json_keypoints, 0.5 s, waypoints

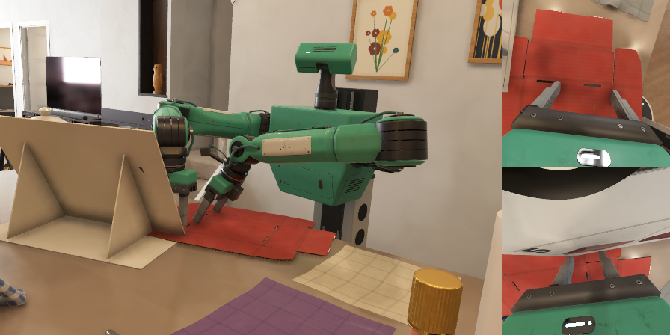R 674 31 958, -1 3 -100, 43 -90 -3, 50. L 528 -9 939, 19 -46 -87, -93 -36 -1, 98. Base. Camera 1220 814 1286, -70 -68 -20, -70 71 6
{"right": {"points": [674.7, 27.5, 1077.9, 658.6, 62.6, 959.1, 688.5, -0.4, 956.9]}, "left": {"points": [505.6, 45.6, 1043.0, 473.3, -30.6, 937.8, 583.4, 12.6, 939.3]}, "base": [0.0, 0.0, 0.000]}

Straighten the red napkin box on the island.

{"right": {"points": [683.1, 30.9, 1065.0, 673.4, 66.1, 945.5, 700.6, 1.6, 944.7]}, "left": {"points": [498.3, 37.6, 1018.0, 459.7, -37.8, 914.0, 571.7, 4.8, 910.7]}, "base": [-0.1, 0.0, 0.000]}
